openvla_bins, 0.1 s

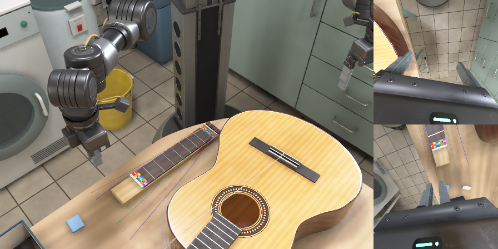R -208 74 847, 1 67 74, 62 58 -53, 16. L 456 -121 978, 1 68 74, 91 -31 28, 110. Base. Camera 1589, -1 -68 -74

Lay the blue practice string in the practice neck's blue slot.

128 133 133 128 128 128 37 128 133 133 128 128 128 255 128 128 128
